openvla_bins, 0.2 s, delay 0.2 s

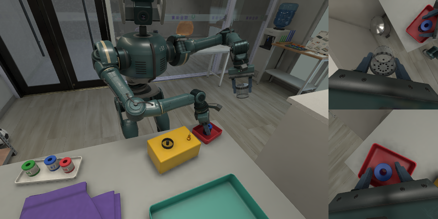R 240 102 839, 39 80 46, -24 57 -78, 64. L 399 -98 788, 24 90 37, -85 1 53, 59. Base. Camera 615, 4 -80 -60

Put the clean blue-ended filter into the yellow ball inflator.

129 116 118 128 130 130 148 128 128 128 128 128 128 108 128 128 128
